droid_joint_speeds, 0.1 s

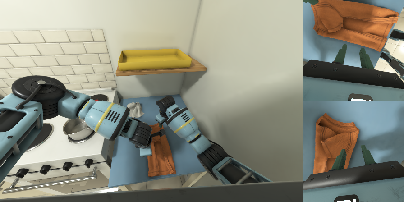R joints 48 4 -33 78 19 -104 -6, 524 -105 888, 14 -1 -99, 61 -78 10, 44. L joints 104 11 -121 114 65 -58 26, 355 2 915, 23 -12 -97, -97 -9 -22, 37. Torso joints 514. Base. Head -3 40. Camera 101 -4 1449, 76 -4 -64, -5 -100 0

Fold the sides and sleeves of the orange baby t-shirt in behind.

[0.08, 0.04, -0.08, -0.09, 0.10, 0.07, -0.34, 0.63, -0.02, 0.00, 0.03, -0.23, 0.18, 0.07, -0.28, 0.66, 0.000, 0.000, 0.000, 0.00, 0.00, 0.00]
